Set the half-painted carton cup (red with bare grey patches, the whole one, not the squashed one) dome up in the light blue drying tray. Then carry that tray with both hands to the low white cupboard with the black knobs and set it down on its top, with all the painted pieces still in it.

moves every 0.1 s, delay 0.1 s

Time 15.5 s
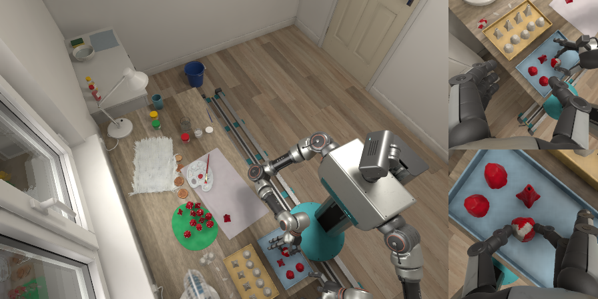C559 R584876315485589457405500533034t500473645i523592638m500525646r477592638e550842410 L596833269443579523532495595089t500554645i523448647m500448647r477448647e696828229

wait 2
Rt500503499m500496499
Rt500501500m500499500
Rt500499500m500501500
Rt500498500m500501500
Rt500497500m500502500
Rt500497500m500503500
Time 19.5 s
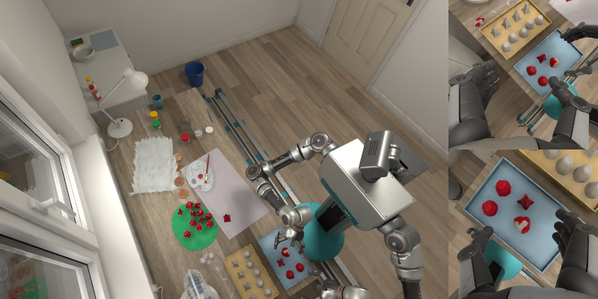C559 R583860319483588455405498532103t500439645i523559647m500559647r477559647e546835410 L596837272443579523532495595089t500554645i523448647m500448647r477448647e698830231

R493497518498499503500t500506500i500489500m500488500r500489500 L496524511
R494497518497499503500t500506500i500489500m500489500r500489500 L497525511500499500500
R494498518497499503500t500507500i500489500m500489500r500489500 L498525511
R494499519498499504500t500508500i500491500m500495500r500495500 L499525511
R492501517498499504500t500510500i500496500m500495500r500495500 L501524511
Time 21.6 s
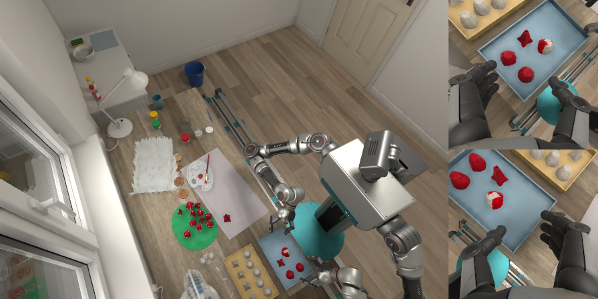C559 R575865341473579445405488529059t500461645i523538647m500538647r477538647e545834441 L604863291442579523531495595089t500554645i523448647m500448647r477448647e709840240

R499509498 L496512497500499500500
R499511498499499501500 L494516495
R500512500 L493517495
R501512502 L494517495
R502513502 L497517499
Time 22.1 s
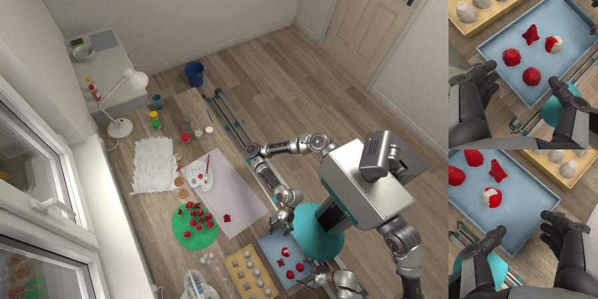C559 R575871340473578444405488529059t500461645i523538647m500538647r477538647e546836443 L601871289442579522530495595089t500554645i523448647m500448647r477448647e709842242

R503512500 L500515504
R504508497 L501509509
R503505493 L501505511
R503502492 L502502511
R503500493 L503499511r500510502
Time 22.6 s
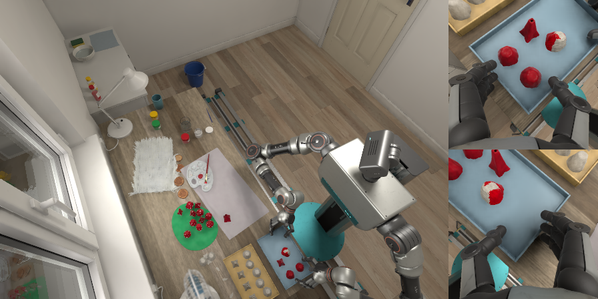C559 R577875338473578444405488529059t500460645i523538647m500538647r477539647e548839441 L602874292442579520530498595091t500554645i523448647m500446647r477438645e709845245

R503499495r500499500 L503498510503500499500m500501500r500513502
R502499496r500497500 L501498508r500511501
R501500497r500496500 Lr500509501
Lr500510501
Rr500491500 Lr500511501
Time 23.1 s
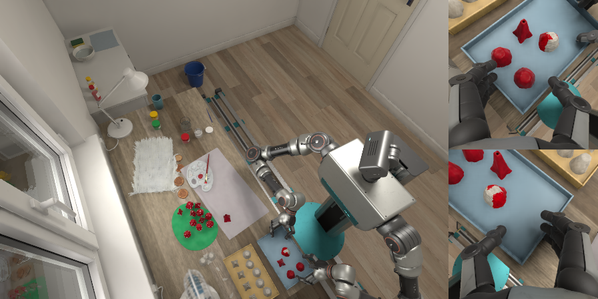C559 R577875337473579445405488529059t500460645i523538647m500538647r477544647e548840439 L602873295443579521529496596090t500554645i523448647m500447647r477444646e708846245

Rr500490500
Rr500489499 L500499502r500512501
R501497498r500488499 L500497502e499503502
R501495498r500487499 L499494502r500513501e498503502
R501491498r500487499 L499491502
R501487498r500486499 L499488502r500514501
R502484498r500485499 L499483502r500515501
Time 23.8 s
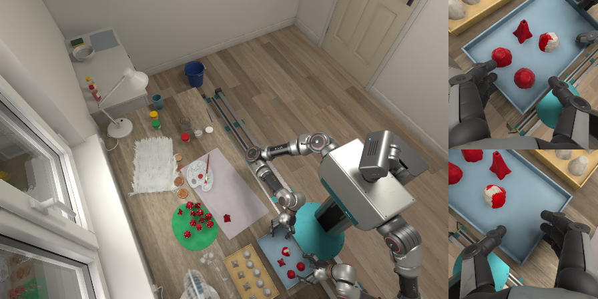C559 R577872337472579445405487529060t500460645i523538647m500538647r477542646e547838438 L603870295443579521529495596090t500554645i523448647m500447647r477444646e707846245

R502480498r500485499 L499479502
R502476498r500485499 L499476502r500516501
R501473498r500484499 L499472503
R501469498 L499468503r500517501
R502465498 L499466502
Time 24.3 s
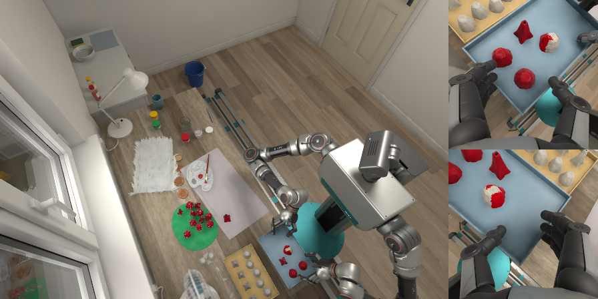C559 R577860337472579445405487530060t500460645i523538647m500538647r477540647e543833433 L603858295443579521529495596090t500554645i523448647m500447647r477444646e699844241

R502466498r500484498 L499466502r500518501e474497493
R502469497 L499468503r500518501e473498494
R501474497t500500501 L499474503r500518501e476495496
R501479497r500484498 L498480503r500519501
R502487498 L499487503
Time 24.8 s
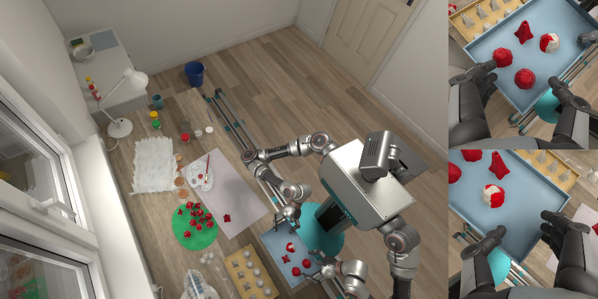C559 R577844337472579445405487530060t500460645i523538647m500538647r477539647e539826425 L603842295443579521528496596090t500554645i523448647m500447647r477445646e688842237

R502493498 L499492503
R502497497r500484498 Lr500520501
hold
Rr500483498
Rt500500499
Rr500483497 Lr500521501
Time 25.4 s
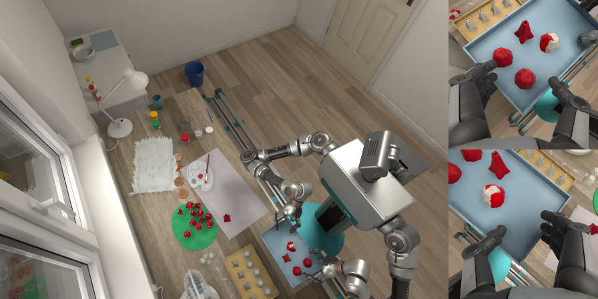C559 R577841337472579445405487530059t500460646i523538647m500538647r477539647e538825424 L603839295443579521528496596090t500554645i523448647m500447647r477445646e686841237

B500497500
Rr500482497 B500492500
Rt500499500 Lr500522500 B500485500
B500479500
B500473500
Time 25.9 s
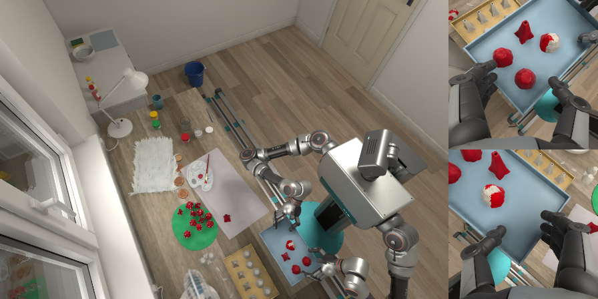C559 R575841341472579445405487530060t500460645i523538647m500538647r477539647e536825430 L601839298443579521528495596090t500554645i523448647m500447647r477446646e683841242

Rr500481497 B500468499
Lr500522500 B501463499
B501458500
B500453500
B500448499
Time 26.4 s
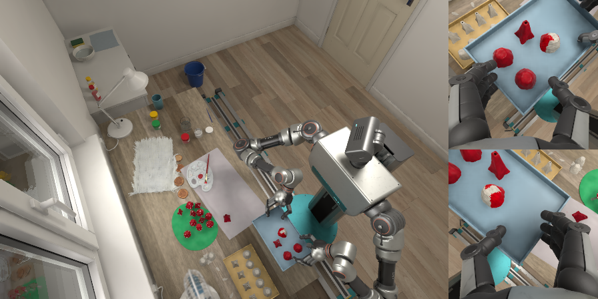C559 R565841359472579445405487530060t500460645i523538647m500538647r477539647e526825449 L591839316443579521528495596090t500554645i523448647m500447647r477446646e673841261

Rr500480497 Lr500522500 B501444499
B501441500
Lr500523500 B501438500
L499499504 B501435499
B501432499
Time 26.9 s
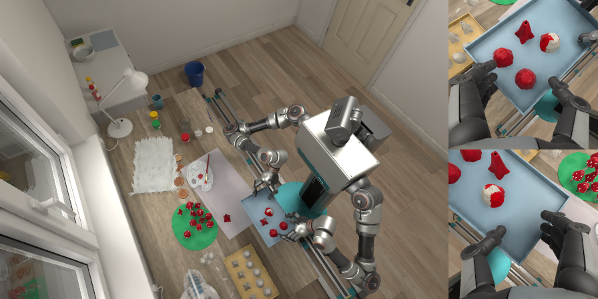C559 R550841387472579445406487530060t500460645i523538647m500538647r477539647e510825478 L575839345443579521529496596090t500554645i523448647m500447647r477446646e657841290

B501430499
Rr500479497 B501429499
B501428499
B501427499
B502427500
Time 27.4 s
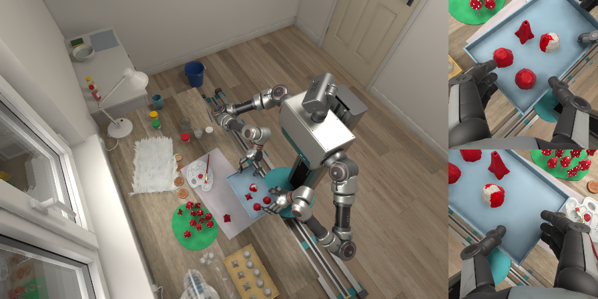C559 R531841422472579445406487531060t500460645i523538647m500538647r477539647e491825514 L556839379443579521529496596090t500554645i523448647m500447647r477446646e637841324

Rt500500501r500479496 B502428500
B501429499
Lr500524501 B501431499
Rt500501500r500479496 B501433499
B501435499
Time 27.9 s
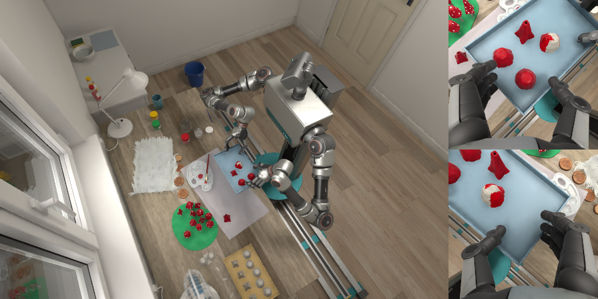C559 R512841457472579445406487531060t500460646i523538647m500538647r477539646e473825548 L538839414443579521529496596090t500554645i523448647m500447647r477446647e619841359

Lr500524500 B502438499
B502442500
Rr500478496 B501446500
R503499496 B501450500
B501454499
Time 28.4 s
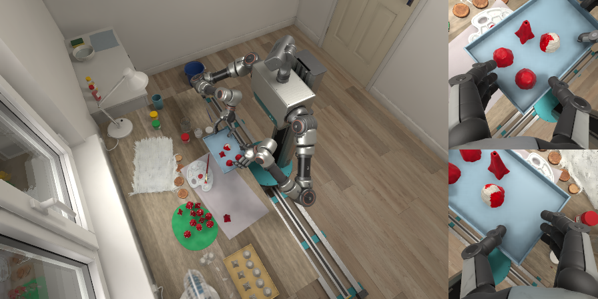C559 R497841486471579445406487531060t500460645i523538647m500538647r477539646e458825576 L522839443443579521529496596090t500554645i523448647m500447647r477447647e603841386

Rt500501499 B501459499
R502500496 B501464500
Rt500500499 B500470500
Lr500524499 B500475500
B501481500
